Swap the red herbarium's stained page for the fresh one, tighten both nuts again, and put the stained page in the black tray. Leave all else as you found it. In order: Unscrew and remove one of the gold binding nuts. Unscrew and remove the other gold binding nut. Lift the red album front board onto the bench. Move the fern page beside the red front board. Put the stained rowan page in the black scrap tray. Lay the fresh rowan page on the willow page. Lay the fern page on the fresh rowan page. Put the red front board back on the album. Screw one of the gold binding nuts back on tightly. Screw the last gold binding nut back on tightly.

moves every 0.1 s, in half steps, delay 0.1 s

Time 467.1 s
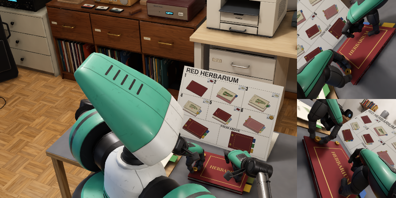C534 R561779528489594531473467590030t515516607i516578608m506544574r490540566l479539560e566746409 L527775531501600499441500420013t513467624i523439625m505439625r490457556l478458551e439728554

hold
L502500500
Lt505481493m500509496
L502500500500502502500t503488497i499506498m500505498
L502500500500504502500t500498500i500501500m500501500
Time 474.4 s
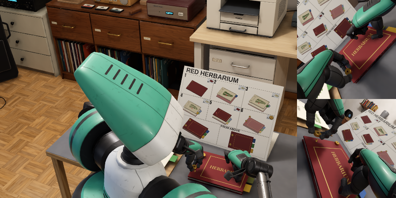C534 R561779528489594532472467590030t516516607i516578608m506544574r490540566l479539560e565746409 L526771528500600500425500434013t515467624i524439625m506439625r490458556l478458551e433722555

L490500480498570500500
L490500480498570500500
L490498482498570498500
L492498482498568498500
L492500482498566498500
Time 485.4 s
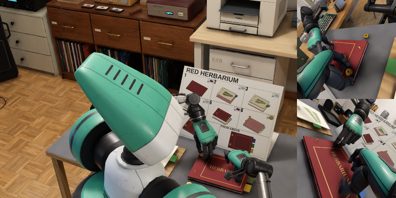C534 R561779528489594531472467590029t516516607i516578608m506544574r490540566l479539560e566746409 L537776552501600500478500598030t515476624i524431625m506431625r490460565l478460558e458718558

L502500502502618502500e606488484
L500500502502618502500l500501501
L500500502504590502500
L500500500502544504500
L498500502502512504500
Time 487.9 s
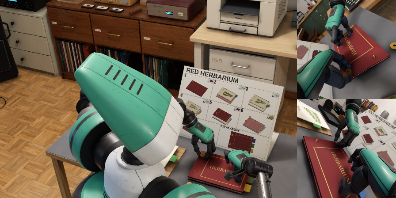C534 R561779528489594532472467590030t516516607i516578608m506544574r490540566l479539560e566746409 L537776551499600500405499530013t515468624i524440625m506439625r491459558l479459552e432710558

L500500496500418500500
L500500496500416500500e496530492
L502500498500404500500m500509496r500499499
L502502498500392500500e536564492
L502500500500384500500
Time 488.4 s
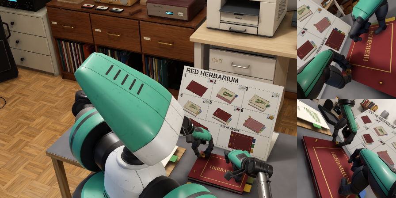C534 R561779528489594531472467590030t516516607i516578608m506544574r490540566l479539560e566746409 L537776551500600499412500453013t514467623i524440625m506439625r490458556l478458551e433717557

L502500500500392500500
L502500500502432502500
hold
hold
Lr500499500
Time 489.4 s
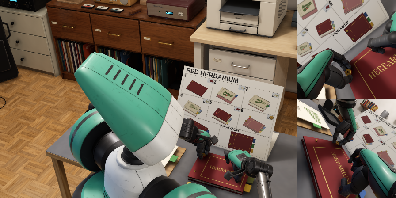C534 R561779528489594532472467590030t516516607i516578608m506544574r490540566l479539560e566746409 L537776551500600500434500425017t515470624i524438625m507437625r490458556l478458551e436721556

Rt500499501 L498500500498612500500t500503500i500497500m500497500e452440506
L500500502498604498500t500506500i500493500m500494500r500502502l501502502
L502498504498594496500t500504500i500494500r500501506l500502505
L502500504498588498500m500497500l500502505
L500500504500588498500r500500504
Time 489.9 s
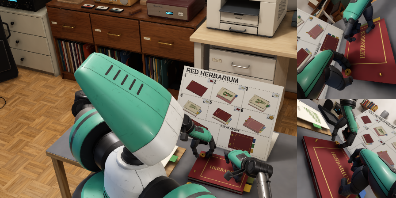C534 R561779528489594532473467590030t516516607i516578608m506544574r490540566l479539560e566746409 L537776551499600500400499506029t514475624i524431625m507430625r490460560l478461554e431713557

L502500502500590498500t501501501r500500502
Rt500499500 L502498502498596500500r500500502l501500502
L504498502498608502500r500500502
L502500500500616502500r500500502e598526504
L502500500500618500500r500500502l500500502
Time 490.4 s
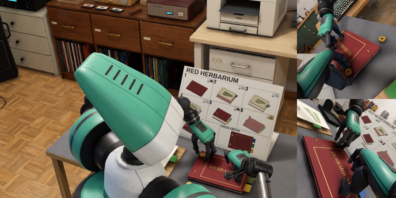C534 R561779528489594532473467590030t516516607i516578608m506544574r490540566l479539560e566746409 L537775551500600500440500580030t515476625i524430625m507430625r490460564l479461558e447719558

L502500500500618502500e614504494
L502500500500618502500
L502500502502618502500e606488484
L500502500502618504500e594480484
L500498502502590504500e568474490
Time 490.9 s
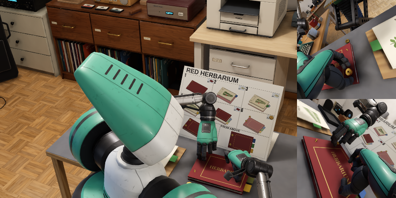C534 R561779528489594532473467590029t516516607i516578608m506544574r490540566l479539560e566746409 L537776551502600499539500592030t515476625i524430625m507430625r490460566l479461559e472718555

Rt501498500 L500498502502546504500
hold
hold
Lt500498500m500501500
L502502500500496500500t500494500i500506500m500507500
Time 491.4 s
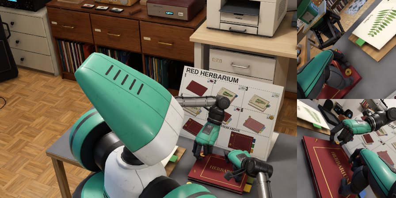C534 R561779528489594532472467590030t516516607i516578608m506544574r490540566l479539560e566746409 L537775551500600500565500576030t515476625i524430625m507430625r490460566l479461559e477716554

L502502500500492500500i500510500m500510500
L500500500500490500500t500494500i499505500m500506500
L500500500500490500500t500495500i499505500m500505500
L500500502500490500500t500496499i499502500m499503499
L500500502500484500500t501489496i499506498m499506497r500500498l500499498
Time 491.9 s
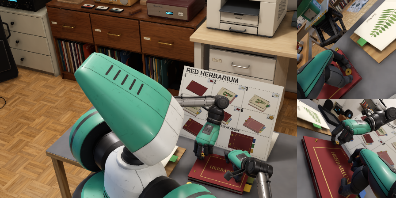C534 R561779528489594532472466590030t516516607i516578608m506544574r490540566l479539560e566746409 L537776551500600500559500580017t515469625i524438626m507438626r490460566l479461559e475716555

L500500500500448500500t502482493i499509496m499509495r500500497l501500497
L500500500500410500500t502481493m500509495l501500497e434504516
L500500500500390500500i499510497m500510496r500500497l501499498
L500498500500386498500t502481494r500500497l501500498
L498498500498384498500l500500498e388490512
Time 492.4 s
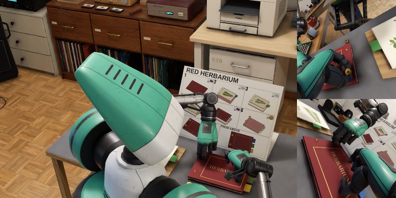C534 R561779528489594532473467590030t516516607i516578608m506544574r490540566l479539560e566746409 L537776551499600501500499600013t515468624i524439625m506439625r490460562l479460556e459717558

L498498500498384498500r500500497l500500498
L500500500498384498500
Rt500499499 L500500500500386498500r500499497l500499498
L500498498500396498500
L500500498500408498500
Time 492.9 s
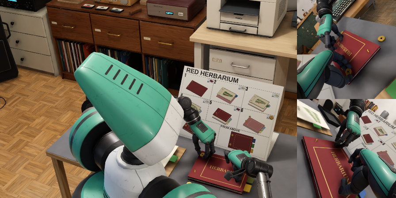C534 R561779528489594532472466590030t516516607i516578608m506544574r490540566l479539560e566746409 L537776551499600500415499553013t515468624i525440625m507439625r491459558l479460553e435712559

L500500498500414498500r499499498l500499499
L500500496500418498500
L500500496500418500500e490508496
L500500496500412500500e502538492
Rt501498500 L502500498500398500500
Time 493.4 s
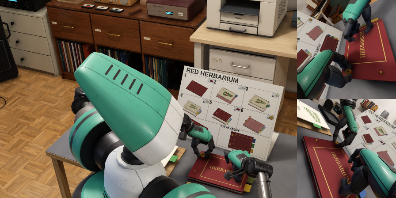C534 R561779528489594531473467590029t516516607i516578608m506544574r490540566l479539560e566746409 L537776551499600500402499480013t515468624i525440625m507439625r490458556l478459551e430712557

L502500498500388500500
L504498498502384500500
L504498498502408500500
L502498500502452502500
L502500500502486502500
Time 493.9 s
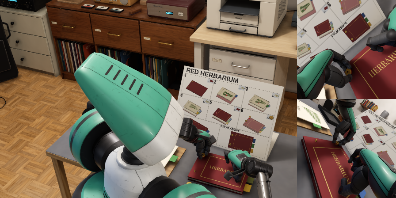C534 R561779528489594532472467590030t516516607i516578608m506544574r490540566l479539560e566746409 L537776551501600499452500412013t514468624i525440625m507439625r490458556l478459551e442726555

hold
hold
L502498500500504500500t502490497i499504498m500505498r500499500
L502498500500514500500t500501500i500501500m500501500r500500499
L502500500500552500500i500499500m500499500r500501500
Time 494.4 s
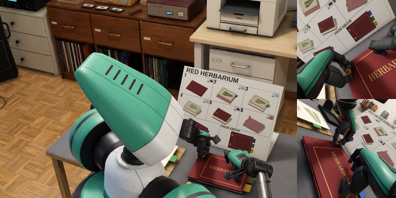C534 R561779528489594532472466590030t516516607i516578608m506544574r490540566l479539560e566746409 L537776551500600500452500412014t515468624i525440625m507439625r490458556l478459551e442725555

L502500498500590502500t500501500i500498500m500498500r500501500
L498500500500610500500t500501500i500497500m500498500
L498500500498612500500t500502500i500497500m500498500r500499500e450438506
L498500504498604498500t500507499i500493500m500494499r500501502l500501501
L500498504500594498500t500506500r500501506l501503503
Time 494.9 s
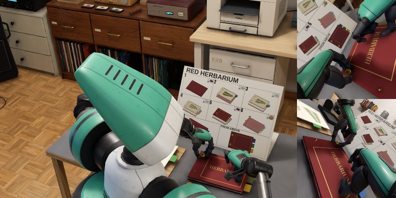C534 R561779528489594532472466590030t516516607i516578608m506544574r490540566l479539560e566746409 L537776551499600500403499474021t515471624i525436625m506435626r490458556l478459551e430713557

Rt500499500 L500500504500588498500t500504500i499496500r500501505l500502505
L502500504500588500500t500501500m500499500l500500504
L502500504498590500500r500500502l500500503
L502500500498598500500r500500502
L502500500498608500500r500500502l500500502
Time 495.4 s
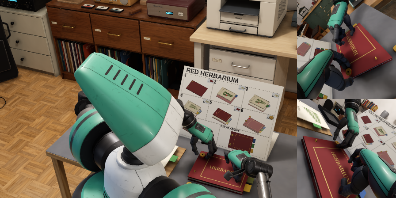C534 R561779528489594532473467590030t516516607i516578608m506544574r490540566l479539560e566746409 L537775551499600501414499551030t515476624i524431625m507430625r490460562l478461557e437715558

L502500500498616500500r500500502l501500502
L502500500500618502500r500500502
L502502500500618502500r500500502e614504496
L500502500502618502500
L500500502502618502500
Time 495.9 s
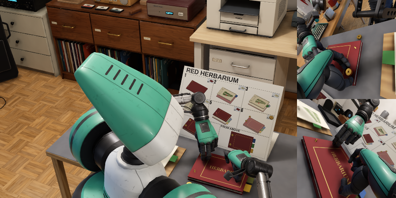C534 R561779528489594532473467590030t516516607i516578608m506544574r490540566l479539560e566746409 L537776551501600500498500600030t515476624i524431625m507430625r490460566l479461559e463720557

Rt501499500 L500500500502618504500e596478482
L502498502502590504500
L500498502502546504500e534478494
hold
L500500502
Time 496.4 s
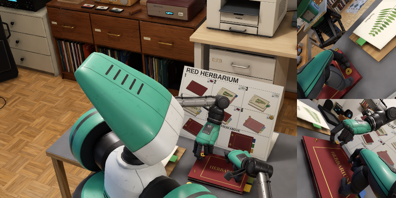C534 R561779528489594532473467590029t516516607i516578608m506544574r490540566l479539560e566746409 L537775551500600499565500576030t515476624i524431625m507430625r490460566l479461559e476716554

hold
Li500499500
L500500500500498500500t500495500i500505500m500506500
L500500500500494500500t500490500i500510500m500510500
L500500500500490500500t501496500i500502500m500502500
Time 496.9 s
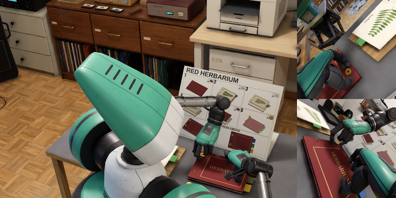C534 R561779528489594532473467590030t516516607i516578608m506544574r490540566l479539560e566746409 L537775551500600500564500577025t515474624i524433625m507433625r490460566l479461559e476716554

L500500500500490500500t500500501i500501500m500501500
L500500500500490500500t501500500i500501500m500501500
L500500500500490500500t501491498i499506499m499506499r500500499l500500499
L500500500500464500500t502483495i499509498m499509497r500500497l500500497
L500502502500424500500t500499500i500501500m500501500r500500501l500500501
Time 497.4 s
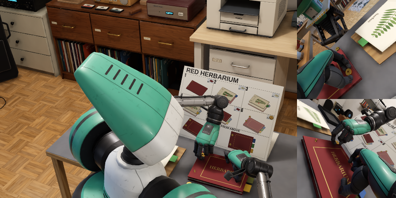C534 R561779528489594532472467590030t516516607i516578608m506544574r490540566l479539560e566746409 L537775551500600500556500583016t515469624i524438625m506438625r490460565l479461559e474716555

L500502500500396500500t500493498i499504499m500503499r500499500l500500501
L500500500500386498500t501486496i499507498m500506498r500499498l500499498e400498520
L500500500498384498500t502481493i498509497m500509496r500500497l501500497
L500500500498384498500r500500497l501500497
L500500500498384498500t502481494i498510497r500500497l501499498
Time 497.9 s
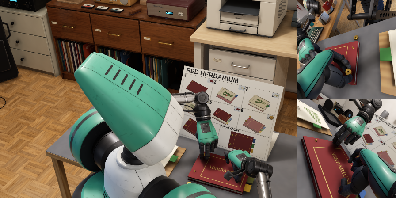C534 R561779528489594532472467590030t516516607i516578608m506544574r490540566l479539560e566746409 L537775551499600500467499595014t515468624i524439625m506439625r490459563l479461556e450716559

L500500500500384498500l500500498
L500500498500392498500r500500497l500500498
L500500498500404498500l500500498
L500500498500412498500r500499497l500499498e460476494
L500500496500416498500
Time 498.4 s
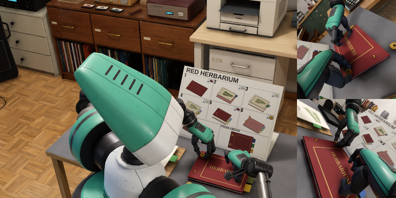C534 R561779528489594532472467590030t516516607i516578608m506544574r490540566l479539560e566746409 L537776551499600500404499529014t514468624i524439625m507439625r490459559l479460553e432710558

L500500496500418500500
L502502496500416500500t504481494r499499499l500499499e498530494
L502502496500406500500e512556490
L502500498500392500500
L504500498502384500500
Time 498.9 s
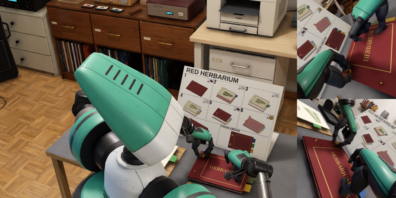C534 R561779528489594531472467590030t516516607i516578608m506544574r490540566l479539560e566746409 L537775551500600499412499453013t514467624i524439625m507438625r490458557l478459552e433717556

L504500498502394500500
L504500498502434500500
hold
L502500500502496502500
hold
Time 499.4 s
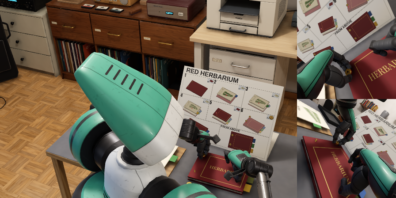C534 R561779528489594532472467590030t516516607i516578608m506544574r490540566l479539560e566746409 L537775551501600500454500411014t514468624i524439625m507439625r490458557l478458552e443727555

hold
Rt500499500 L502500498500504502500t503486496i499507498m499507498r500499499
L502500500500516500500t501496499i500502499m500502499r500500499
L502500500500552500500t500501500i500499500m500499500r500501500e460462510
L502500500500592500500t500501500i500498500r500500501
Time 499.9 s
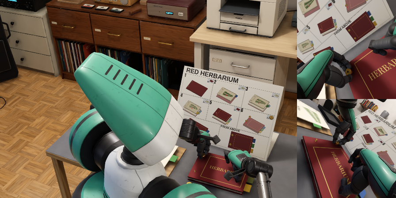C534 R561779528489594532472467590030t516516607i516578608m506544574r490540566l479539560e566746409 L537775551500600500447500415015t514468624i524439625m506438625r490458556l478458551e440724556

L500500500500610502500t500502500i500498500m500498500
L498500500498612500500t500502500i500497500m500498500
L500500502498604498500t500506500i500494500m500494500r500501502l500501501e474458504
L500500504500594498500i500494500m500493500r500502503
L500500506500588498500m500496500r500503504l501502505
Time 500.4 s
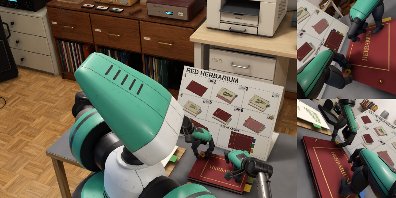C534 R561779528489594532473467590030t516516607i516578608m506544574r490540566l479539560e566746409 L537776551499600500400499491025t515473624i524434625m506433625r490458558l478459552e430712557

L500500504500588500500r500501506l500500504
L502500502498590500500m500501500l500501503
L504500500498598500500l500500502
Rt501499500 L504500502498608500500r500500502
L502500500500616500500l501500502
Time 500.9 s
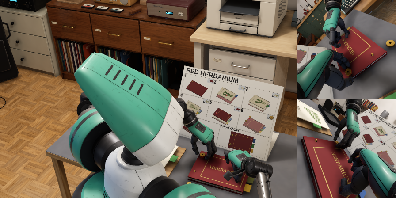C534 R561779528489594532473467590030t516516607i516578608m506544574r490540566l479539560e566746409 L537775551500600501425500566030t515476624i524431625m506430625r490460564l478460557e442717558

L502500500500618502500r500500501e608520498
L500500500500618502500e614504496
L500500500500620502500l500500501
L500500500502620504500e606490484
L502500500502618504500e596478482
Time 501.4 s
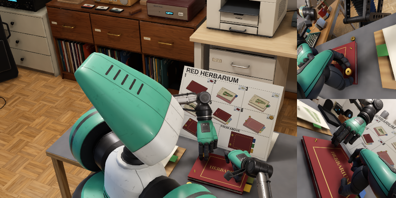C534 R561779528489594532473467590030t516516607i516578608m506544574r490540566l479539560e566746409 L537775551502600499520500598030t515476624i524431625m506431625r490460566l479461559e468719556

L502498502502588504500
L500500502502544504500e532484494
hold
hold
L500500500t500499500i500501500m500501500
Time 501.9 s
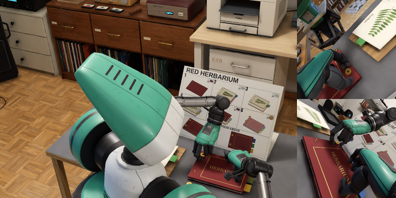C534 R561779528489594532472467590030t516516607i516578608m506544574r490540566l479539560e566746409 L537775551500600500565500576030t515476624i524431625m506431625r490460566l478461559e476716554

L500500498500496500500t500495500i500506500m500506500
L498500498500494500500i500505500m500505500
L498500500500492500500t500495500i500505500m500505500
L500500500500490500500t500496500i500505500m500505500
L500500500500488500500t500496500i500505500m500505500
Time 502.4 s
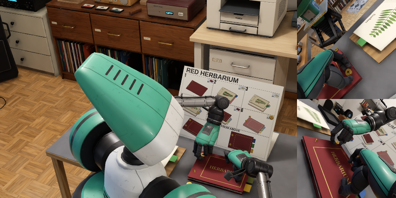C534 R561779528489594532472467590030t516516607i516578608m506544574r490540566l479539560e566746409 L537775551500600500561500579019t515471624i524436625m506436625r490460566l478461559e475716555

L500500500500482500500t500499500i500501500m500501500
L500500502500450500500t501492497i499503498m500502498r500500499
L500500502500412500500t502484495i498506498m500506497r500500497l500500497
L498500502498390500500t503480493i498509497m499509496l501500497e408502518
L498500500498384498500t503482494r500500497
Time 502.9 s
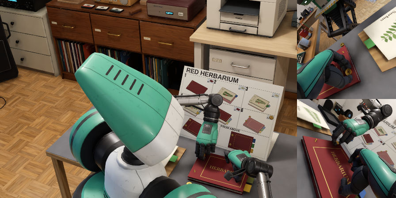C534 R561779528489594532473467590030t516516607i516578608m506544574r490540566l479539560e566746409 L537775551500600501520499598015t514468624i524439625m506439625r490460564l478460558e464717558

L498500500500384498500t503481494i499510497m499509496r500500497l501499498
L498500498500384498500t503482494l501499498
L498500498498384498500r500500497l500500498e396470500
L498500498498386498500r500499497l500500498
L498500498498396498500
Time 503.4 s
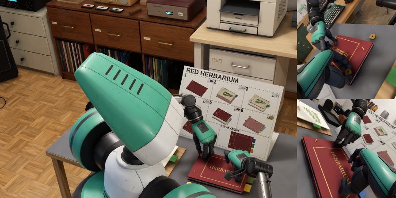C534 R561779528489594532472467590030t516516607i516578608m506544574r490540566l479539560e566746409 L537776551499600501427499568013t514467624i524440625m505440624r490460560l479460554e438712559

L498500498498406498500r500499498l500499498
L500500496500414498500
L500500496500418500500
Rt500498500 L500500494500418500500r500499499l500499499e490514494
L502500494500412500500e502540492
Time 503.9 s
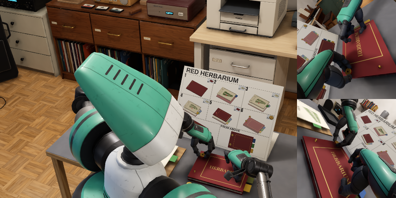C534 R561779528489594532472467590030t516516607i516578608m506544574r490540566l479539560e566746409 L536776551499600500400499495013t513467624i525439625m505439625r490459557l478459552e430710558

L502500496500398500500
L502500498500388500500t505482494i497510496r499499499
L504500498502384500500
L504498498502408500500
Rt501499499 L502498498502450500500
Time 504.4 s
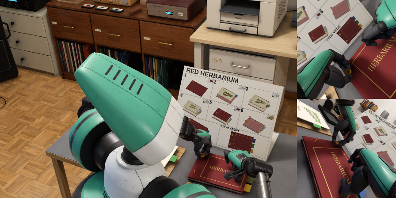C534 R561779528489594532472466590030t516516607i516578608m506544574r490540566l479539560e566746409 L536776551500600499443500418013t514467624i524439625m505440624r490458556l478458551e441724556

hold
hold
hold
L502498500500504500500t502491498i499506499m500504499
L502498500500516500500t500501500i500501500m500501500
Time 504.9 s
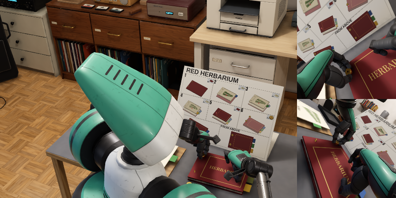C534 R561779528489594531472467590030t516516607i516578608m506544574r490540566l479539560e566746409 L536775551500600500454500411013t514467624i523439625m505440624r490458556l478458551e443725555

L502500500500552500500i500499500m500499500
L502500498500590502500t500501500i500498500m500498500
L498500498500610500500t500501500i500497500
L498500500500614500500t500502500i500497500m500498500
L498500504500604498500t500506500i500495500m501495500r500500503l501502502e472454504
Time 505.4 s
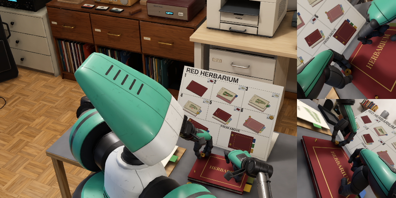C534 R561779528489594532472467590029t516516607i516578608m506544574r490540566l479539560e566746409 L536776550499600500410499456019t514470624i524436626m505436625r490458556l478458551e431715557

L502498504498594498500i500495500m501494499r500501504l500501503
Rt500498500 L502498506498588498500m501495500r501503504l501502505
L502500504498588498500m501498500r500501505l500501504
L500500502500590498500r500501505
L502500500500598500500r500499503l500500502
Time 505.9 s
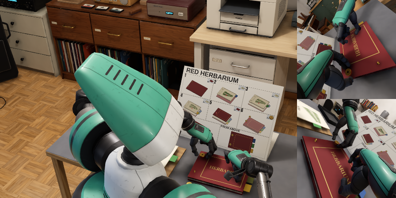C534 R561779528489594532472467590030t516516607i516578608m506544574r490540566l479539560e566746409 L536775551500600500407500537030t514475624i524431626m506430625r490460562l478460556e434713558

L502500502500608500500r500500502
L502502502498616502500r500500502l501500502
Rt501499500 L502500500500618502500
L502500498500618502500e614506496
L500500500500618502500
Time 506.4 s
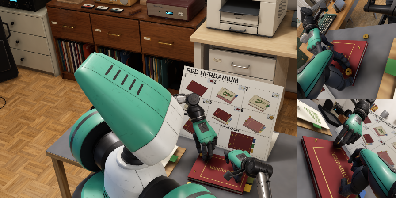C534 R561779528489594532473467590030t516516607i516578608m506544574r490540566l479539560e566746409 L537775551501600500478500598030t514476624i524431626m507430625r490460566l479460559e457720558

L500500502502618504500
L500500500502618504500e594480482
L502500502502590504500e566468488
L500498504502544502500
L498500502502512502500
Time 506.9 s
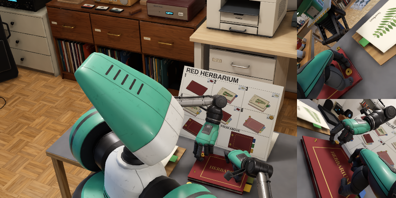C534 R561779528489594532473466590030t516516607i516578608m506544574r490540566l479539560e566746409 L537775551501600499563500577030t514476624i524431626m507430625r490460566l479460559e476716555

hold
Li500501500
L500502500500498500500t501495500i500506500m500506500
L500502500500494500500t501490500m500510500
L500500502500490500500i500506500m500505500
